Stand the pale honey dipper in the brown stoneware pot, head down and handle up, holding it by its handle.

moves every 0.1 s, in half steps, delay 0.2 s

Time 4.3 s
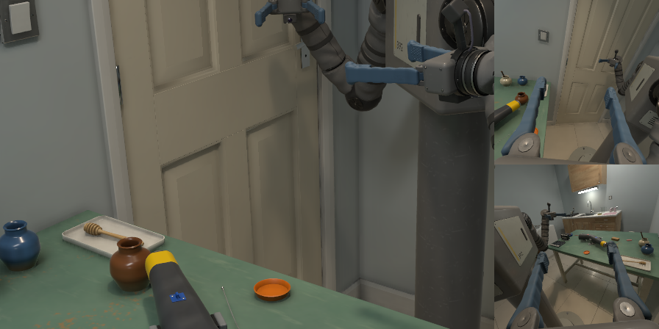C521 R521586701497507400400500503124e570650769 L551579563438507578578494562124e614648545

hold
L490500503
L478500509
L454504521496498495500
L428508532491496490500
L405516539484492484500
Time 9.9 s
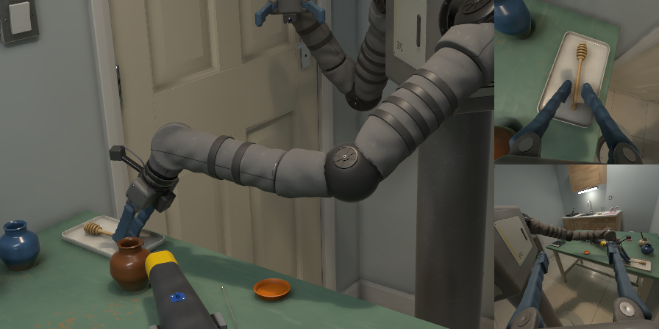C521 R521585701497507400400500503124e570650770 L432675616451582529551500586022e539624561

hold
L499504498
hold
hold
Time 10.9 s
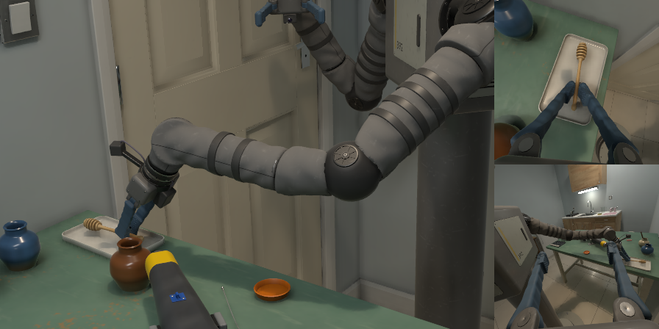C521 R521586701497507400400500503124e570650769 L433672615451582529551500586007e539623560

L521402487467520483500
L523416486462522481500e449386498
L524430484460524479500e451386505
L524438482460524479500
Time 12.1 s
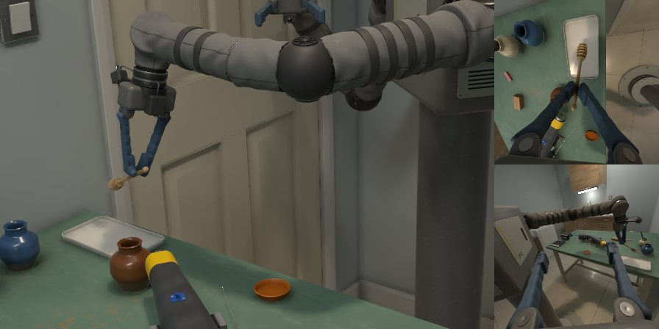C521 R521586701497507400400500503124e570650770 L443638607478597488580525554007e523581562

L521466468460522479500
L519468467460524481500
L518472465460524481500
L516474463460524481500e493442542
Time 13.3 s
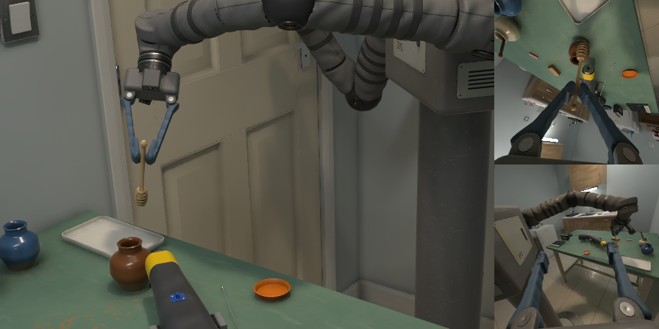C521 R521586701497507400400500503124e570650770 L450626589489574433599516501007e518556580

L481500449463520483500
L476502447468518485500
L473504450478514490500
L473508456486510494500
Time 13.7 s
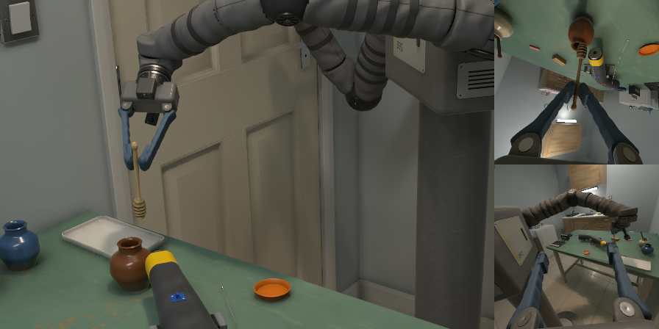C521 R521586701497507400400500503124e570650770 L447625581487559420599504487007e517555586

L479506469
L486506482
L493502490
hold
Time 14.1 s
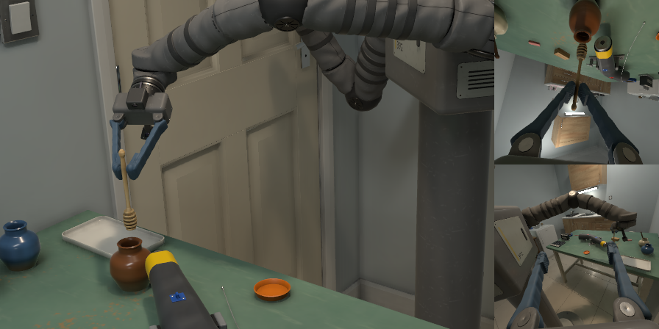C521 R521586701497507400400500503124e570650770 L443626575485553416598500482007e517557587

hold
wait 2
L500510500
L501518497
L501528497
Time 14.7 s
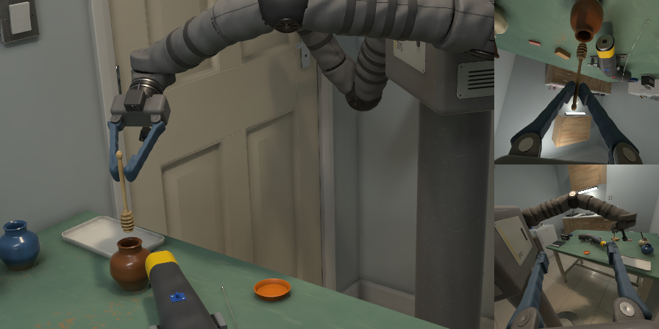C521 R521586701497507400400500503124e570650769 L443627574484552416598500482007e517558587

L501534496
L501540497e496532495
L499544498
L500552500
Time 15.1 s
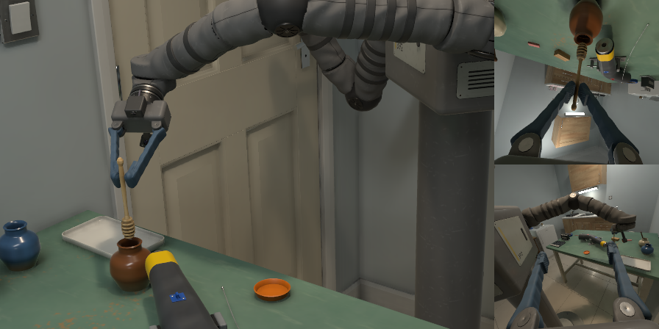C521 R521586701497507400400500503124e570650769 L443630573485552416598500482007e516560587

L500560500
L501568502
L500570500
L500562500
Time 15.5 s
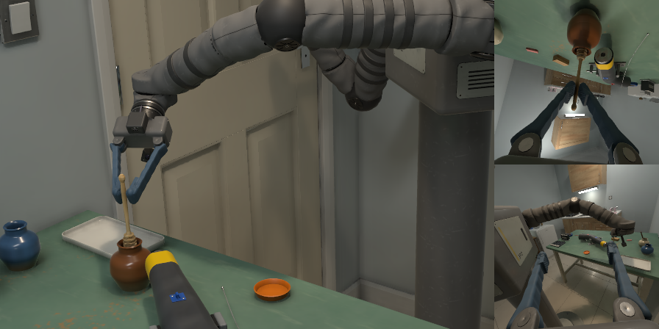C521 R521586701497507400400500503124e570650769 L443638573485553416598500482007e515567587

L500550500
L500534500
L500522500
L500512500
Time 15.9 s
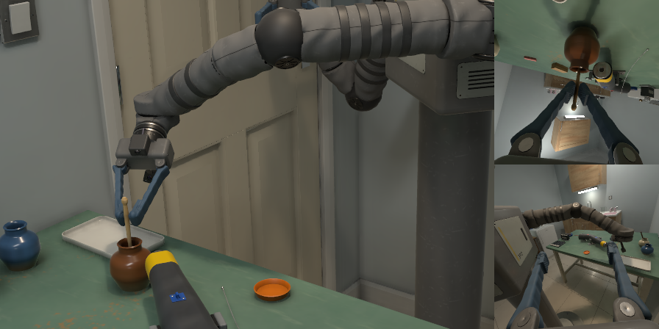C521 R521586701497507400400500503124e570650770 L443648573485552416598500482007e515574589

hold
hold
hold
L500500500500500500540
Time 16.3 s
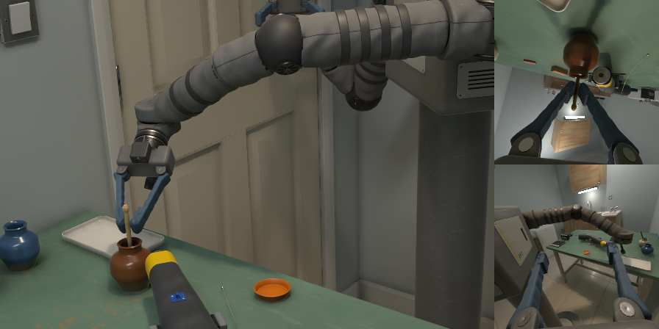C521 R521586701497507400400500503124e570650770 L443651573484552416598500482007e515576589

L500500500500500500540
L500500500500500500540
L500500500500500500540
L500500500500500500540
L500500500502500499530
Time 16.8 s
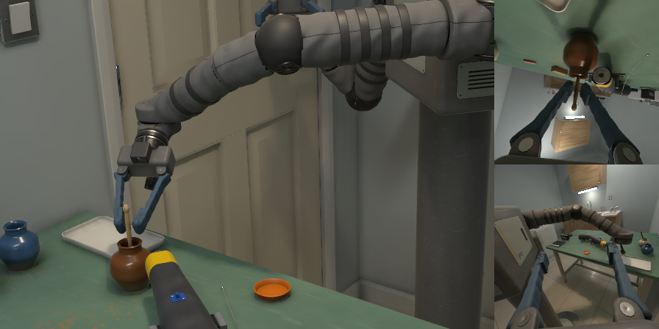C521 R521586701497507400400500503124e570650770 L443651573484552416598500482028e515576589

hold
hold
L500500500500500500500
hold
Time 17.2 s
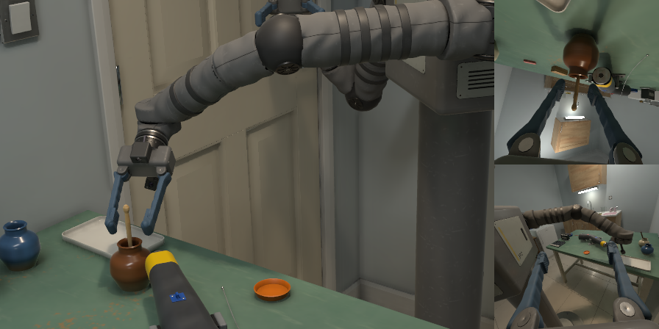C521 R521586701497507400400500503124e570650769 L443651573484553416598500482058e515576589

L501496504
L502488512
L504474524500500500540
L505458536500500500540
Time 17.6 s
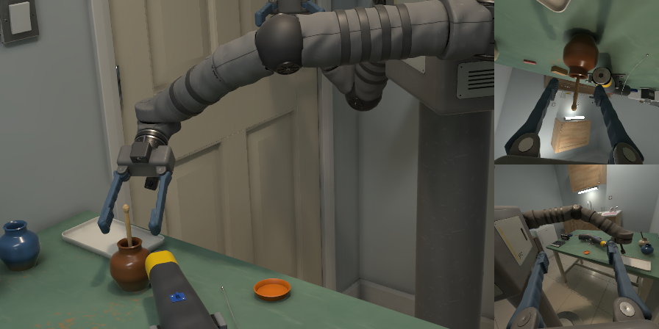C521 R521586701497507400400500503124e570650769 L443651573484553417598500482077e515576589

L507442546500500500540
L511430553500500500540
L510420556500500500528e502446525
L510416558
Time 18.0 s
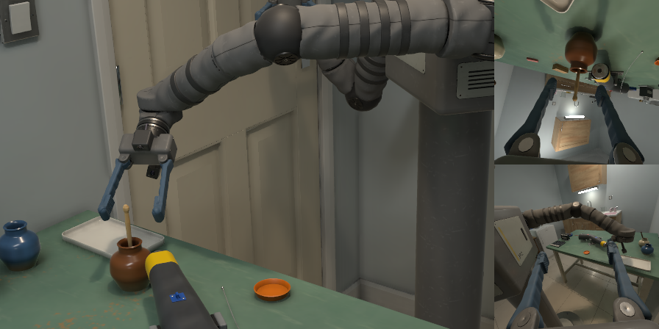C521 R521586701497507400400500503124e570650769 L444646578484553417598500481095e515571591

L508420552
L508430544
L506444532
L505460522
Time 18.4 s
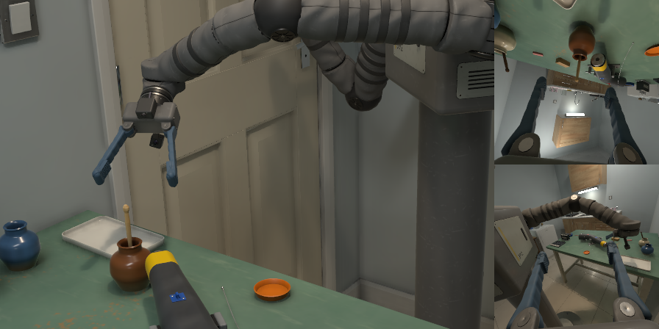C521 R521586701497507400400500503124e570650770 L445633587484553417598500481123e515562595

L504476513
hold
hold
hold
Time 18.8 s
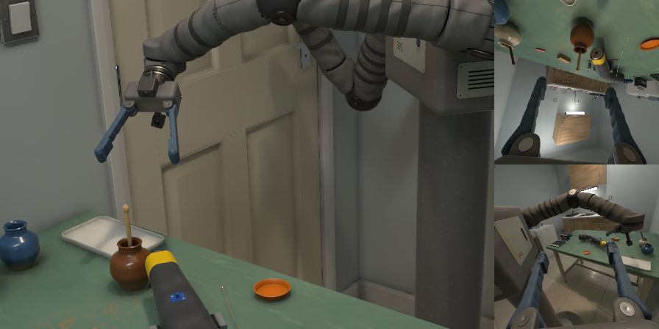C521 R521586701497507400400500503124e570650770 L446625592484553417598500481123e516557598

hold
hold
hold
hold
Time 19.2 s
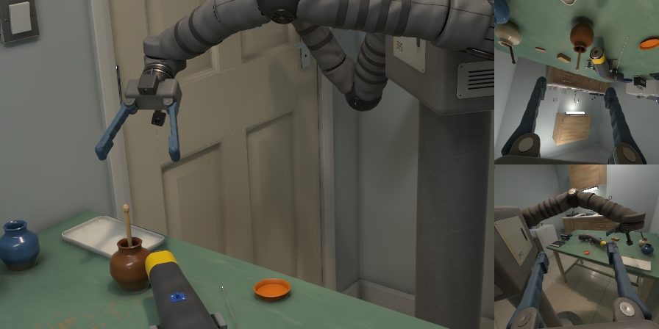C521 R521586701497507400400500503124e570650770 L447624592484553417598500481123e516556598

hold
hold
hold
hold
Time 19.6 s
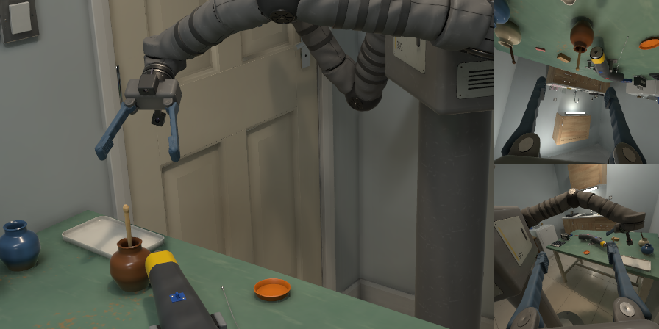C521 R521586701497507400400500503124e570650770 L447624592484553417598500481123e516556598

done
